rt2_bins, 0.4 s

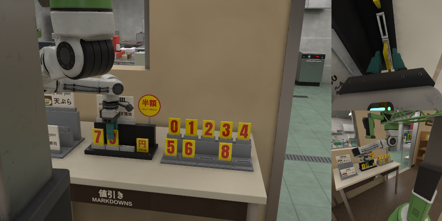R 803 68 86, 0 0 -100, -99 11 0, 32. Base. Camera -403 -253 575, 95 7 -29, 8 -100 1

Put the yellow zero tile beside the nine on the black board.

0 127 123 166 128 128 128 167 128 128 128
